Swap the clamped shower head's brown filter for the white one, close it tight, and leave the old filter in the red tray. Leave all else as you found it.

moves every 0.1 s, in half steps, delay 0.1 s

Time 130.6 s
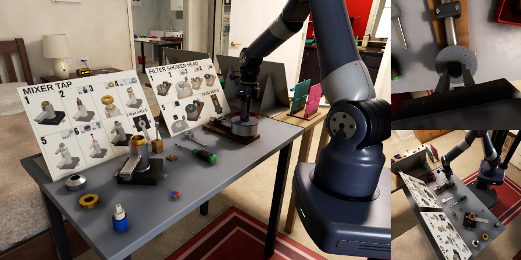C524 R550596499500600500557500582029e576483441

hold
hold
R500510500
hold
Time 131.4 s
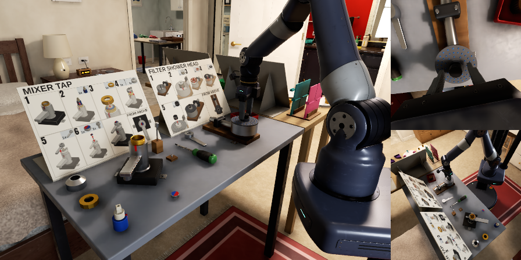C524 R550595500500600500558500582055e576483441

R504452494500492500500
R507440486500480500500
R514440466500456500500
R522444448500430500500
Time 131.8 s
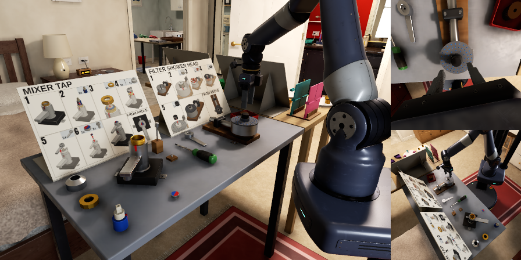C524 R551582498500600500548500588055e579479434

R525454440500420500500
R523466445500422500500
R518480460499442498500
R511492474499462498500
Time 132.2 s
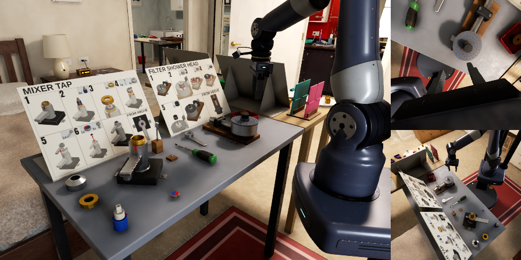C524 R556570486499600500494499600055e585473419

R505504487500482500500
hold
hold
hold
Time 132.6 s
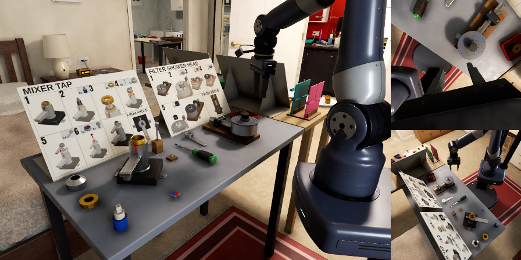C524 R557569483500600500482499598055e587471415

hold
hold
hold
hold
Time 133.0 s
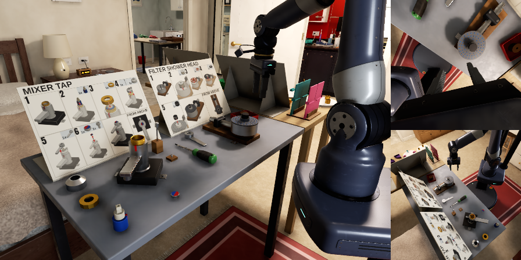C524 R557569483500600500482500598055e587471415

hold
hold
hold
hold
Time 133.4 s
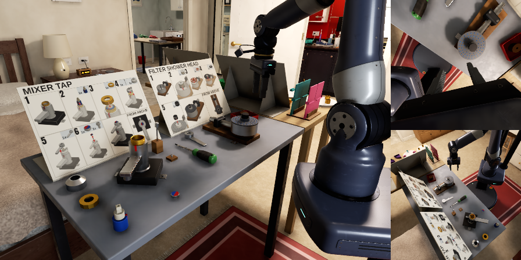C524 R557569483500600500482500598055e587471415

done
